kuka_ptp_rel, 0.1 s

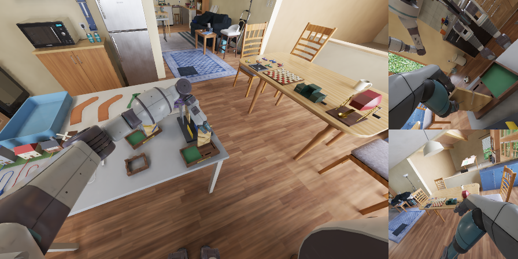R joints -14 55 86 138 71 -99 90, 338 -593 608, 73 31 -61, 36 -93 -5, 119, tips 21 -14 152, 30 130 154, 6 130 155. L joints 70 20 -65 80 105 -86 -113, 624 -104 178, 11 -42 -90, 93 36 -5, 15, tips 21 -41 153, 30 -76 155, 6 -76 154. Torso joints 553. Base. Head -4 48. Camera 127 -6 731, 66 -5 -75, -8 -100 0

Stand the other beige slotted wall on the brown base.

L: PTP_REL {A1 0.03, A2 0.03, A3 0.04, A4 0.10, A5 0.03, A6 -0.03, A7 0.09}
L: GRIP(17.2)
